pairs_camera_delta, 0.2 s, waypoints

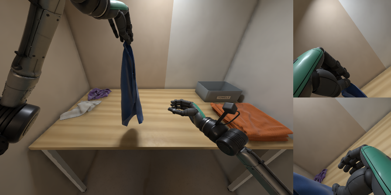R 116 39 439, -90 -14 41, 43 -47 77, 34, tips 15 23 124, 21 72 125, 4 72 125, -13 72 121, -27 74 109. L -66 -215 359, 16 38 91, -17 92 -35, 0, tips 17 -37 124, 22 -53 126, 3 -48 125, -11 -43 119, -28 -49 109. Base. Head 0 24. Camera 523, 0 -86 -52

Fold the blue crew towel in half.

R: position x=-12 y=-5 z=-3 rotation rx=+0.0 ry=+0.2 rz=+0.2 grip=-1 thumb thumb_x=+0 thumb_y=+0 thumb_z=+0 index index_x=+0 index_y=+0 index_z=+0 middle middle_x=+0 middle_y=+0 middle_z=+0 ring ring_x=+0 ring_y=+1 ring_z=+0 little little_x=-1 little_y=+0 little_z=+0 | L: position x=+2 y=-3 z=+3 rotation rx=-1.1 ry=-7.9 rz=-4.4 thumb thumb_x=+4 thumb_y=-43 thumb_z=-25 index index_x=-5 index_y=+29 index_z=-15 middle middle_x=+2 middle_y=+11 middle_z=-6 ring ring_x=+0 ring_y=+1 ring_z=-1 little little_x=+0 little_y=+0 little_z=+0 | base forward=+0 left=+0 turn_left=+0.0
